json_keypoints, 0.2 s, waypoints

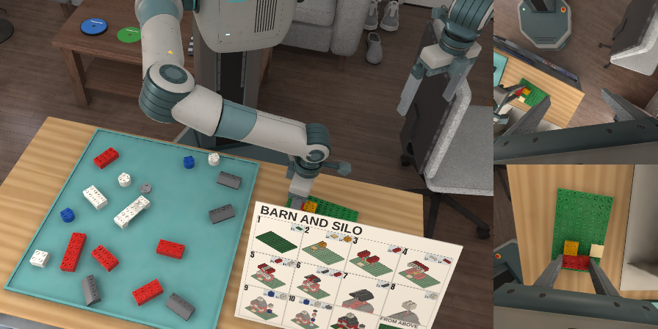R 614 14 28, 1 0 -100, 81 -59 0, 63. L 547 330 289, 0 0 -100, -15 99 0, 128. Base. Camera 1213 -349 1064, -58 20 -79, 26 96 6
{"right": {"points": [613.0, 14.0, 147.9, 580.4, 38.6, 27.8, 647.1, -10.0, 28.1]}, "left": {"points": [547.0, 329.9, 408.7, 536.0, 403.4, 288.8, 558.3, 257.1, 288.5]}, "base": [0.0, 0.0, 0.000]}

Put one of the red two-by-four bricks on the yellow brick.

{"right": {"points": [612.8, 13.4, 137.6, 584.0, 35.1, 17.6, 642.6, -7.7, 17.7]}, "left": {"points": [548.4, 330.1, 407.9, 537.3, 403.6, 288.0, 559.6, 257.3, 287.7]}, "base": [0.1, 0.0, 0.000]}
